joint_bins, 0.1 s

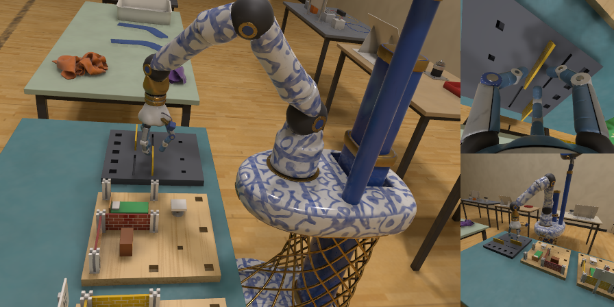R joints -22 37 -48 112 37 48 -48, 468 -117 65, 0 1 -100, 100 0 0, 36, tips 0 -26 147, 22 13 147, -22 13 147. Torso joints 498. Base. Camera 497 920 692, -22 -83 -51, -98 17 15

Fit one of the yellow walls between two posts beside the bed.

129 129 129 128 128 128 128 64 128 128 128 128 128 128 128 128 128 128 128 128 128
